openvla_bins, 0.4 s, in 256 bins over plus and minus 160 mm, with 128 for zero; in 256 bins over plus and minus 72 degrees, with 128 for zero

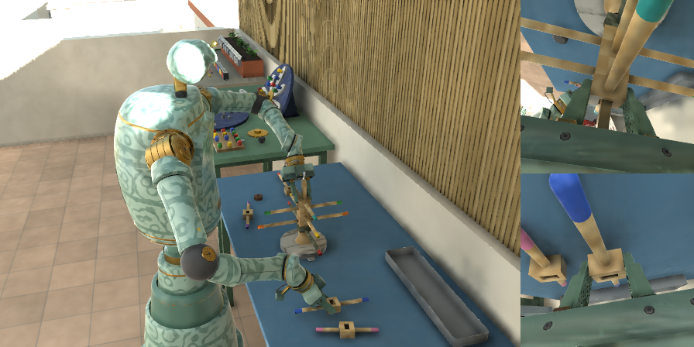R 205 394 1509, 63 62 47, -24 -42 88, 39. L 152 90 1785, 18 96 -22, 97 -13 20, 39. Base. Camera 1058, -3 -90 -44

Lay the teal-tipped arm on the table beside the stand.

128 130 129 128 128 128 68 128 123 126 128 128 128 68 128 128 128
